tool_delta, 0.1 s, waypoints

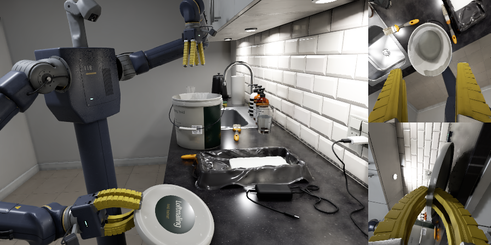R -121 338 481, 99 -13 5, 13 99 1, 5. L 45 41 1065, 0 100 0, -40 0 -92, 110. Camera 409, -2 27 96, 100 6 0

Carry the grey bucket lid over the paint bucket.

R500485502498500500495 L499500499501500500500
